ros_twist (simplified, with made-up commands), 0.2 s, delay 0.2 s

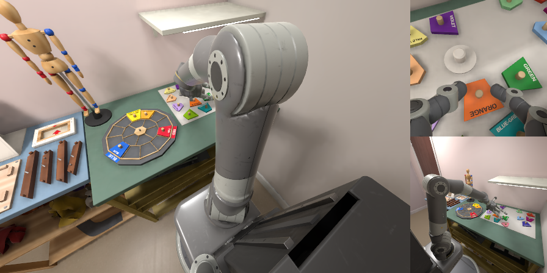R 630 -182 70, 56 -34 -75, -49 -87 2, 34, tips 0 -30 176, 30 124 157, 0 28 178, -30 122 159. Base. Camera 4 117 557, 52 -32 -79, -52 -85 0

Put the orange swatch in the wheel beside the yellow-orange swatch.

twist: {linear: {x: 0.001, y: 0.000, z: -0.002}, angular: {x: 0.00, y: 0.00, z: 0.00}}
gripper: {position: 0.034}
thumb: {thumb_x: 0.000, thumb_y: 0.000, thumb_z: 0.000}
index: {index_x: 0.000, index_y: 0.000, index_z: 0.000}
middle: {middle_x: 0.000, middle_y: 0.000, middle_z: 0.000}
ring: {ring_x: 0.000, ring_y: 0.000, ring_z: 0.000}
cmd_vel: {linear: {x: 0.000, y: 0.000}, angular: {z: 0.00}}
